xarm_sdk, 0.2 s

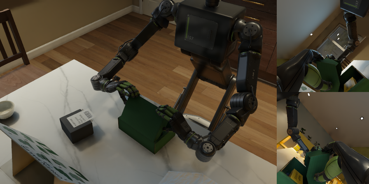R 502 -96 904, 13 90 -42, -12 44 89, 78, tips 14 1 125, 22 91 126, 3 96 126, -12 94 122, -27 92 108. L 517 86 905, 0 -91 -41, 20 40 -89, 78, tips 15 0 124, 20 -92 126, 3 -94 125, -12 -94 122, -28 -95 107. Base. Camera 1212 499 1713, -61 -48 -64, -62 78 1
right.set_servo_cartesian([502.1, -96.0, 903.9, 115.5, 9.6, 176.1])
right.set_gripper_position(687)
right.move_thumb(13.7, 0.8, 124.6)
right.move_index(21.8, 91.1, 126.2)
right.move_middle(3.3, 95.8, 125.6)
right.move_ring(-12.4, 93.5, 121.5)
right.move_little(-27.0, 91.8, 108.2)
left.set_servo_cartesian([516.7, 85.8, 904.7, -114.7, 10.7, 175.2])
left.set_gripper_position(693)
left.move_thumb(15.3, 0.3, 124.1)
left.move_index(19.8, -92.0, 125.5)
left.move_middle(3.4, -94.0, 124.9)
left.move_ring(-12.2, -93.7, 121.7)
left.move_little(-27.5, -94.9, 106.9)
base.move(0.0, 0.0, 0.0)

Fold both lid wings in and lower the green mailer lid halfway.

right.set_servo_cartesian([488.7, -91.0, 889.7, 116.4, 16.9, 182.9])
right.set_gripper_position(554)
right.move_thumb(15.7, 12.8, 125.6)
right.move_index(20.8, 87.1, 126.2)
right.move_middle(4.3, 92.0, 125.6)
right.move_ring(-12.4, 93.7, 121.5)
right.move_little(-27.6, 94.5, 106.8)
left.set_servo_cartesian([504.3, 85.1, 889.4, -116.1, 16.6, 169.4])
left.set_gripper_position(564)
left.move_thumb(19.6, -0.9, 124.8)
left.move_index(18.8, -83.0, 126.5)
left.move_middle(5.4, -93.0, 125.9)
left.move_ring(-12.2, -93.9, 121.7)
left.move_little(-28.2, -95.4, 107.1)
base.move(-0.1, 0.1, 0.0)
